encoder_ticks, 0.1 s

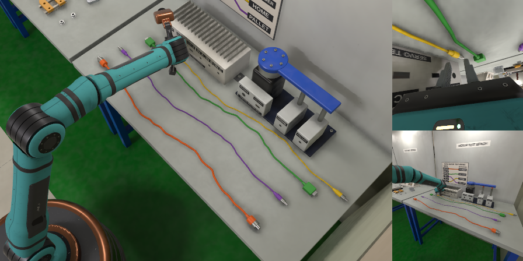R joints -12 24 87 49 52 -83, 917 312 41, 25 66 -71, -93 36 0, 30. Camera 430 -598 1261, 25 39 -89, 80 -59 -3
1915,2325,3039,2604,2640,1103,30

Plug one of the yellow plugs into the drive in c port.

1913,2333,3046,2614,2628,1088,30
